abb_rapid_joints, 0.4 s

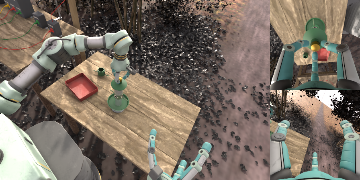R joints 37 79 25 135 -124 82 -77, 412 -366 1237, 96 26 -7, 26 -97 -1, 142, tips 0 -82 147, 71 41 147, -71 41 147. L joints 112 10 -94 56 -117 126 -146, 591 69 1025, 0 0 -100, -85 -53 0, 38, tips 0 27 147, 23 -13 147, -23 -14 147. Torso joints 242. Base. Camera 203 -333 1661, 49 36 -79, 70 -71 11
T_ROB_R: MoveAbsJ [37.0,79.0,24.8,134.8,-124.1,81.5,-76.9], vmax, fine, tool0;
T_ROB_R: g_MoveTo 142.1;
T_ROB_R: Set_thumb [0.0,-81.8,146.7];
T_ROB_R: Set_index [70.7,40.8,146.7];
T_ROB_R: Set_middle [-70.7,40.8,146.7];
T_ROB_L: MoveAbsJ [111.5,9.8,-94.2,55.9,-117.0,126.4,-145.6], vmax, fine, tool0;
T_ROB_L: g_MoveTo 38.2;
T_ROB_L: Set_thumb [0.0,27.3,146.8];
T_ROB_L: Set_index [23.4,-13.3,146.7];
T_ROB_L: Set_middle [-23.4,-13.7,146.8];
Set_torso [242.4];
Set_base [0.0,0.0,0.0];

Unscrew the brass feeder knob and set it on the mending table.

T_ROB_R: MoveAbsJ [36.8,78.8,25.1,134.9,-124.3,81.7,-77.0], vmax, fine, tool0;
T_ROB_L: MoveAbsJ [110.6,10.2,-93.7,57.0,-117.4,125.8,-154.1], vmax, fine, tool0;
T_ROB_L: g_MoveTo 38.0;
T_ROB_L: Set_thumb [0.0,27.5,147.0];
T_ROB_L: Set_index [23.6,-13.2,146.8];
T_ROB_L: Set_middle [-23.0,-13.9,146.8];
